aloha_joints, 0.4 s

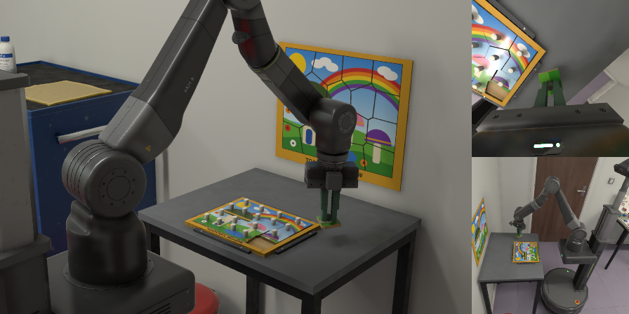R joints 12 46 87 0 46 -56, 539 -169 864, 0 0 -100, 70 -72 0, 10. Torso joints 458. Base. Camera -597 -908 1454, 70 63 -32, 67 -74 1
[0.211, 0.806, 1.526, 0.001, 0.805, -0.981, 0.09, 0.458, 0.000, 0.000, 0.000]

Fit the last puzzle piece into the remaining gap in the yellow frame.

[0.175, 0.737, 1.654, 0.007, 0.749, -0.256, 0.00, 0.458, 0.000, 0.000, 0.000]
